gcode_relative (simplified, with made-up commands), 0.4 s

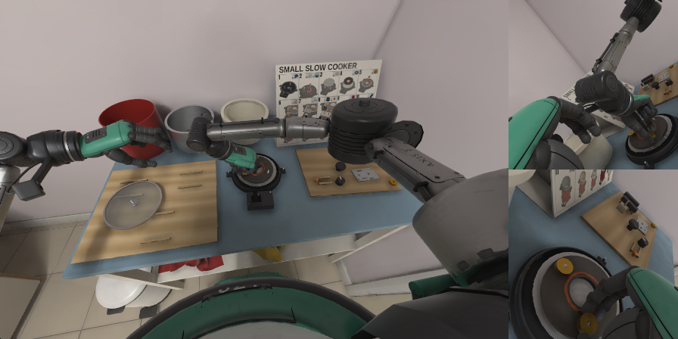R 456 -40 51, 0 0 -100, 9 -100 0, 19, tips 15 31 124, 24 65 126, 7 65 126, -10 42 56, -22 42 51. L 426 175 198, 20 -54 -81, -27 77 -58, 46, tips 15 -16 125, 24 -77 125, 6 -77 125, -10 -40 66, -21 -39 60. Base. Head -9 48. Camera 103 -13 511, 61 -10 -79, -16 -99 1

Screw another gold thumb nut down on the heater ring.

T1 G91 G1 X0.2 Y-0.3 Z0.0 A-0.1 B0.1 C24.4 S26.1
T1 M100 (thumb) 0.1 -3.6 0.0
T1 M100 (index) 0.4 4.0 -0.4
T1 M100 (middle) 0.0 3.9 -0.8
